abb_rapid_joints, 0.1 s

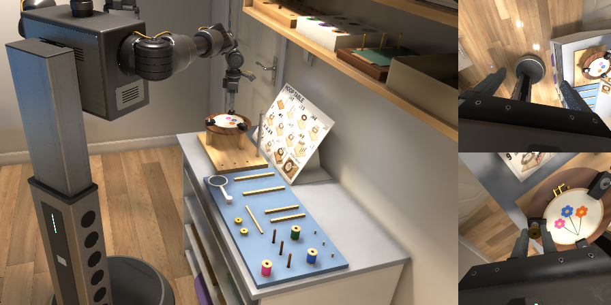R joints 88 -3 -128 32 -66 30 -169, 680 -158 179, 0 0 -100, -85 -52 0, 25. L joints 143 31 -117 122 -69 39 -158, 420 222 499, 0 0 -100, 42 -91 0, 110. Torso joints 845. Base. Camera -809 -1058 930, 74 45 -50, 54 -84 5
T_ROB_R: MoveAbsJ [88.4,-3.0,-128.4,32.2,-65.7,30.5,-168.9], vmax, fine, tool0;
T_ROB_R: g_MoveTo 24.7;
T_ROB_L: MoveAbsJ [143.3,31.1,-117.2,122.0,-68.5,39.2,-157.5], vmax, fine, tool0;
T_ROB_L: g_MoveTo 110.0;
Set_torso [845.1];
Set_base [0.0,0.0,0.0];

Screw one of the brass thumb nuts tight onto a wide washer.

T_ROB_R: MoveAbsJ [88.1,-3.1,-130.0,32.5,-64.0,31.3,-167.7], vmax, fine, tool0;
T_ROB_R: g_MoveTo 0.0;
T_ROB_L: MoveAbsJ [143.2,31.2,-117.2,122.1,-68.4,39.0,-157.4], vmax, fine, tool0;
Set_torso [846.4];
Set_base [0.1,-0.1,0.0];
